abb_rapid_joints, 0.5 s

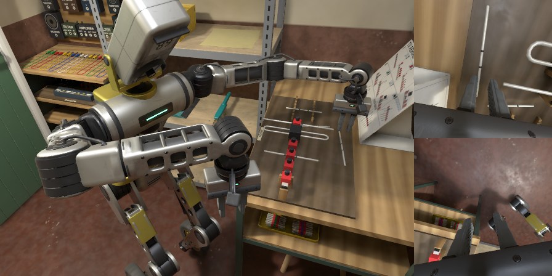R joints 116 19 -102 85 -65 89 96, 455 -50 1011, 0 0 -100, -54 -84 0, 35. L joints 77 71 -65 64 -100 100 -72, 440 560 907, -1 0 -100, -89 -45 1, 18. Torso joints 337. Base. Camera 743 -359 1547, -60 52 -61, 68 73 -5
T_ROB_R: MoveAbsJ [116.4,18.8,-102.3,85.2,-65.0,89.1,96.0], vmax, fine, tool0;
T_ROB_R: g_MoveTo 34.7;
T_ROB_L: MoveAbsJ [76.6,70.9,-64.8,64.0,-99.5,99.8,-71.6], vmax, fine, tool0;
T_ROB_L: g_MoveTo 18.5;
Set_torso [337.3];
Set_base [0.0,0.0,0.0];

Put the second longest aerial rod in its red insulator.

T_ROB_L: MoveAbsJ [74.2,70.5,-65.1,61.0,-99.4,96.1,-68.9], vmax, fine, tool0;
